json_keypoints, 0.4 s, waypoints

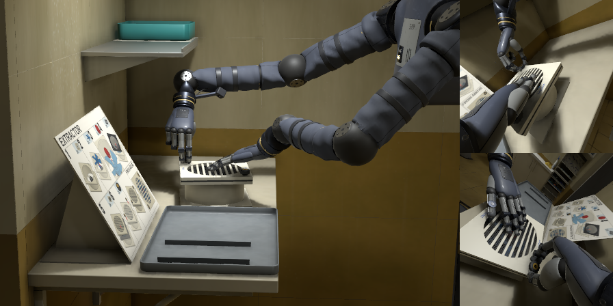R 634 -284 101, 0 0 -100, 17 98 0, 21, tips 15 28 124, 24 63 126, 7 65 126, -10 40 66, -21 39 60. L 482 -162 51, 8 -19 -98, -77 61 -19, 30, tips 55 -104 75, 27 -144 97, 4 -153 102, -18 -145 97, -40 -122 85. Camera 710 1782 563, -9 -97 -21, -100 9 1
{"right": {"points": [633.7, -284.3, 220.6, 630.2, -304.3, 100.5, 637.3, -264.2, 100.6], "thumb": [15.4, 28.1, 124.3], "index": [23.9, 63.2, 125.8], "middle": [6.6, 64.6, 125.7], "ring": [-9.7, 40.1, 65.9], "little": [-21.3, 39.0, 59.8]}, "left": {"points": [471.7, -138.8, 168.5, 462.8, -146.7, 46.5, 500.9, -177.1, 55.8], "thumb": [55.0, -103.9, 74.5], "index": [26.7, -143.8, 96.8], "middle": [4.5, -153.4, 102.2], "ring": [-17.5, -144.7, 97.5], "little": [-39.6, -122.5, 85.4]}}

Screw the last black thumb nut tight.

{"right": {"points": [635.1, -285.2, 219.4, 633.0, -296.3, 99.4, 637.0, -273.9, 99.4], "thumb": [16.4, 42.9, 119.9], "index": [22.6, 54.7, 123.1], "middle": [5.6, 56.6, 122.6], "ring": [-9.7, 40.1, 62.9], "little": [-20.9, 39.0, 56.7]}, "left": {"points": [474.3, -138.8, 160.1, 461.0, -144.6, 38.5, 498.4, -174.2, 45.4], "thumb": [55.0, -103.4, 75.2], "index": [26.8, -144.1, 96.4], "middle": [4.5, -150.9, 105.2], "ring": [-18.3, -134.3, 108.2], "little": [-39.6, -121.8, 85.8]}}
